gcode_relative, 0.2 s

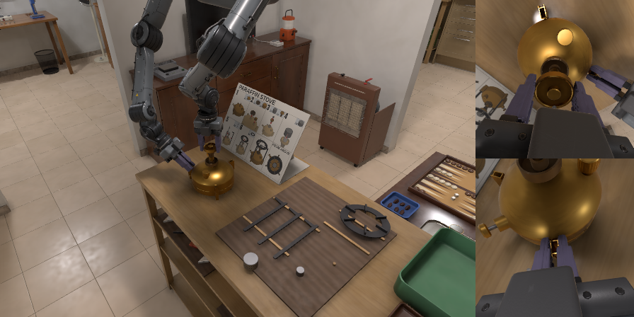R 271 18 65, -38 60 -70, 84 54 0, 12. L 220 103 178, 0 0 -100, 62 -78 0, 52. Base. Camera 759 955 854, -50 -64 -59, -78 63 -2

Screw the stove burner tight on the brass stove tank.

T1 G91 G1 X-0.3 Y0.1 Z-0.2 A0.0 B0.0 C0.0 S0.0
T2 G91 G1 X1.9 Y1.0 Z0.0 A0.1 B-0.2 C0.9 S42.3
